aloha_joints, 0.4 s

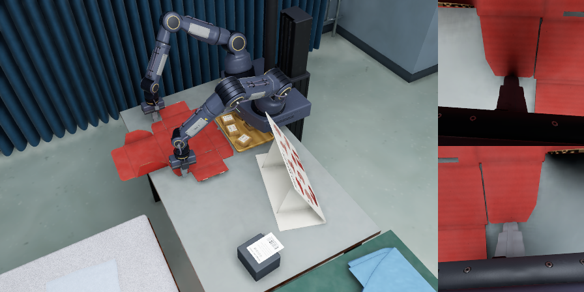R joints 2 59 1 86 -38 38 -63, 544 -184 793, 5 -2 -100, 100 5 5, 0. L joints 12 58 9 85 -46 41 -67, 549 235 793, 6 2 -100, -100 8 -6, 0. Torso joints 542. Base. Camera 827 1350 2132, -26 -64 -72, -90 43 -6
[0.217, 1.005, 0.162, 1.476, -0.803, 0.720, -1.163, 0.00, 0.026, 1.027, 0.025, 1.496, -0.667, 0.668, -1.102, 0.00, 0.542, 0.000, 0.000, 0.000]

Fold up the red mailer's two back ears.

[0.135, 0.944, 0.030, 1.657, -0.943, 0.407, -0.959, 0.00, -0.081, 0.976, -0.123, 1.682, -0.776, 0.334, -0.916, 0.00, 0.541, 0.000, 0.000, 0.000]
